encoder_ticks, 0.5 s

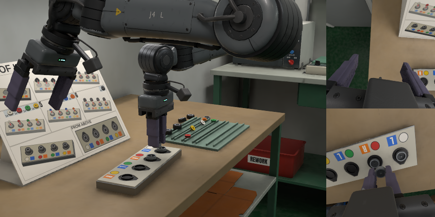R joints -8 12 -43 98 -27 -84 72, 239 -29 72, 0 0 -100, 0 -100 0, 23. L joints -34 13 0 133 0 -74 0, 326 295 228, 42 11 -90, -12 -98 -18, 94. Torso joints 692. Base. Camera -308 916 430, 47 -85 -24, -87 -49 0
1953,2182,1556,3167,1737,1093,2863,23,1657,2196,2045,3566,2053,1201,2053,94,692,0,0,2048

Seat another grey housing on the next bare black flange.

2044,2102,1444,3037,1781,1109,2918,0,1657,2195,2045,3566,2052,1201,2052,94,691,0,0,2048
